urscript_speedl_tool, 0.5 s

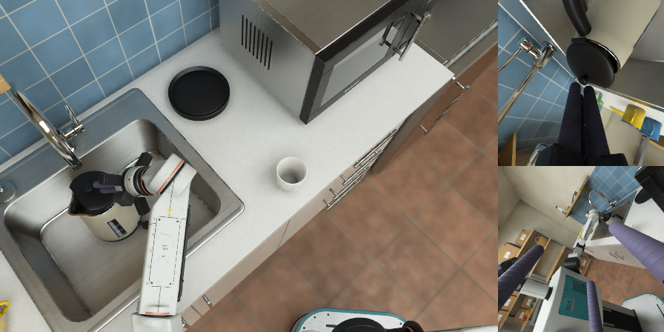R 586 616 347, -99 7 -11, -10 16 98, 116. L -326 920 363, -79 59 17, 31 62 -72, 8. Camera 1933, 3 91 41, 100 -3 0

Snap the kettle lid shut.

speedl(in_tool([0.000, 0.000, 0.000, 0.00, 0.00, 0.00]), a=5) # right
rq_move(0) # right
speedl(in_tool([-0.025, 0.072, 0.088, 0.04, 0.00, -0.21]), a=5) # left
rq_move(254) # left
